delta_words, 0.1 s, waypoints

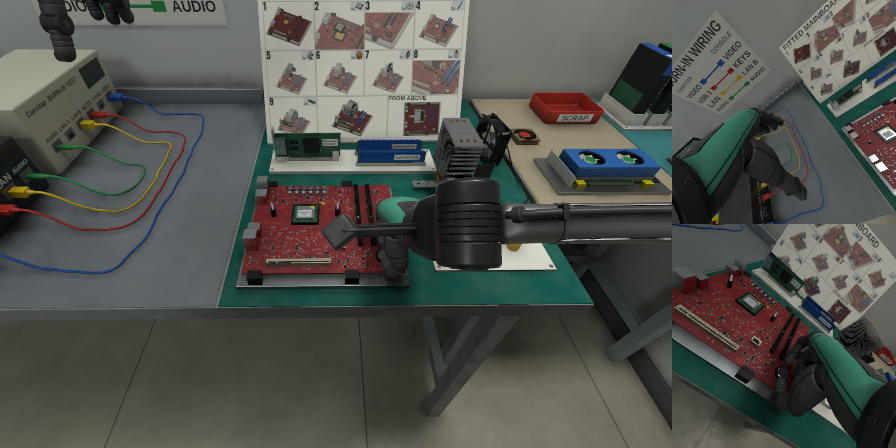R 74 380 302, -5 100 6, -10 -7 99, 12, tips 19 28 105, 17 67 107, 7 44 69, -9 42 61, -22 40 56. L -243 103 376, 0 100 0, 2 0 -100, 96, tips 15 12 123, 21 -106 124, 4 -106 125, -12 -107 122, -28 -104 102. Base. Camera 402, 0 72 70, 100 -1 0

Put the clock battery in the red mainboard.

R right 3 up 2 away 2 tipaway 0 open 1t499499500i500500500m500500503r500500501l500500500 L right 0 B500500500
